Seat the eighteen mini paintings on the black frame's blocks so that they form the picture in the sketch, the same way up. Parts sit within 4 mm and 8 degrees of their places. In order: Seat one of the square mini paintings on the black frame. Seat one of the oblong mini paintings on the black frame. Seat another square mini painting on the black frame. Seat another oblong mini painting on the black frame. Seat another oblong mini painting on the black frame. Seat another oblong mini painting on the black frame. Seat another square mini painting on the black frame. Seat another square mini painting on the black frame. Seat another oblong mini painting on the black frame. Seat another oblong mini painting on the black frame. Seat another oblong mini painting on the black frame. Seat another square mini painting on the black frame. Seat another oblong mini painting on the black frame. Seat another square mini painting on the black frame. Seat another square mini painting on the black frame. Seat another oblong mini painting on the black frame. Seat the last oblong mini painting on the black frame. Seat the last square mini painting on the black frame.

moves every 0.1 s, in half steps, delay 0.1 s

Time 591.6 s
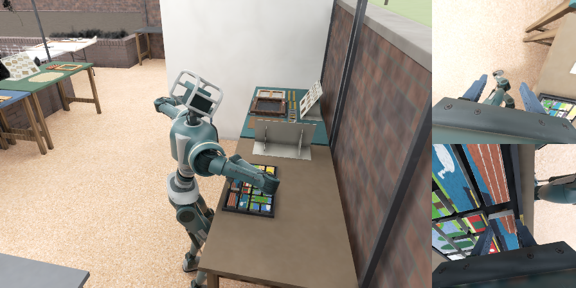C530 R527779607506597523403500523049e559717528 L479738730500600500597500476070e405692716

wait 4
R502508498
R502516498
R502522498
R500524500
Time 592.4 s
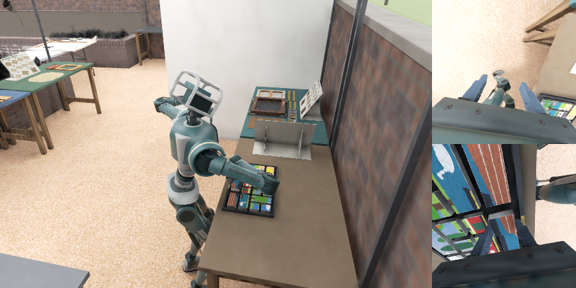C530 R527781606506597523403500523049e558718527 L479738730500600500597500476070e405692716

R500520502
R500516502
R500510500
R500504500502500500500
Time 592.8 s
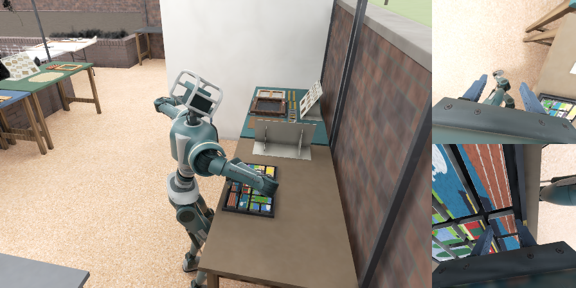C530 R527786606506597523403500522049e558720527 L478738730500600500597500476070e405692716

hold
hold
hold
R500500500500500500510
R500500500500500500505
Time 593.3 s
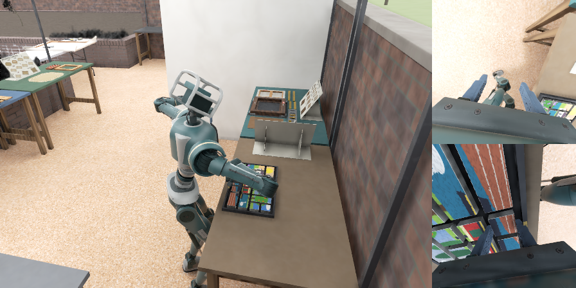C530 R527786606506597524403500523049e558720527 L479738730500600500597500476070e405692716

hold
hold
R500490500
R500474500
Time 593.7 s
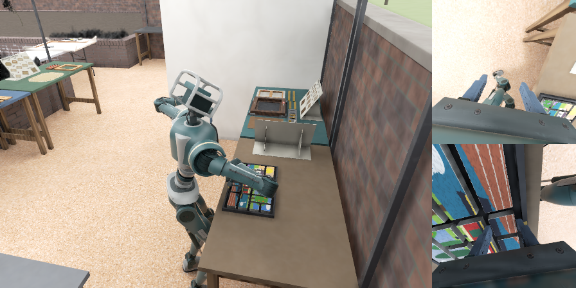C530 R527786606506597524403500523054e558720527 L479738730500600500597500476070e405692716

R500454500
R500438502e513460508
R496424513
R490412530
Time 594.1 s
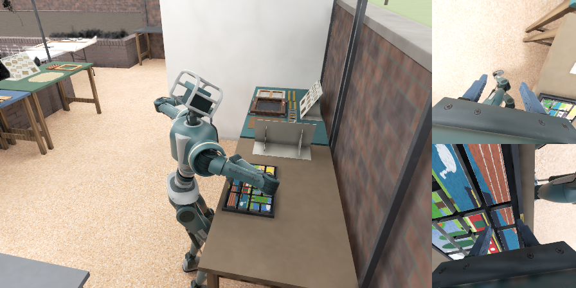C530 R527774607506597524403500523054e560712529 L479738730500600500597500476070e405692716

R484410547498498500540
R480414561498498500540
R477424566500500500540
R478434560500500500540
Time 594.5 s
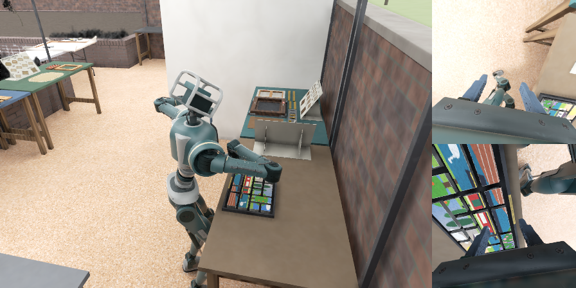C530 R524755618505597524402500522072e565703546 L479738730500600500597500476070e405692716

R483446549500500500534
R487458538
R491472525
R497488510
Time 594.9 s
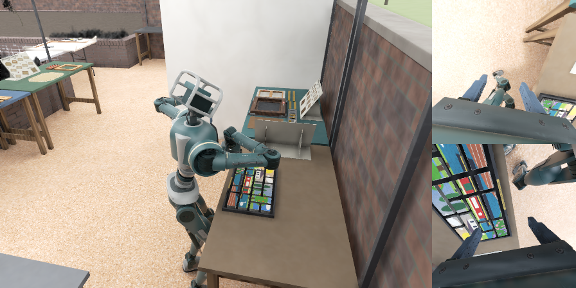C530 R520744628505597524403500522108e564698557 L479738730500600500597500476070e405692716

hold
R502500500
hold
hold
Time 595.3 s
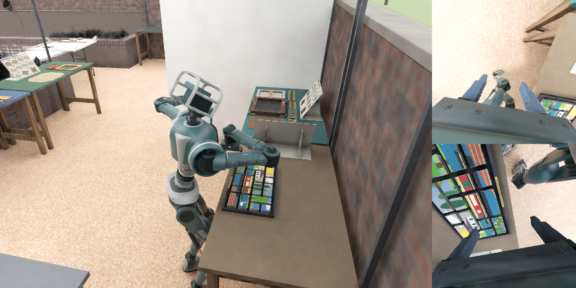C530 R520743629505597524402500522110e564697558 L479738730500600500597500476070e405692716

hold
hold
hold
hold
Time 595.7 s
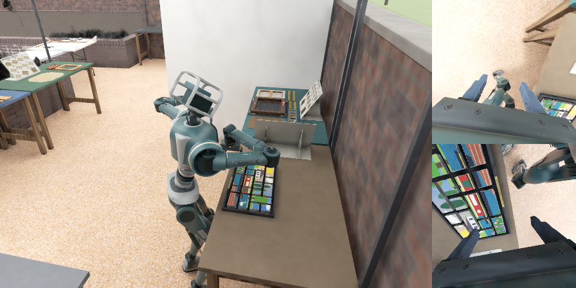C530 R520743629505597524402500522110e564697558 L479738730500600500597500476070e405692716

hold
hold
hold
hold
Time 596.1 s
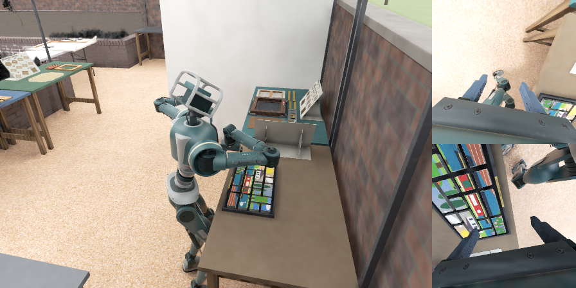C530 R520743629505597524402500522110e564698558 L479738730500600500597500476070e405692716

done
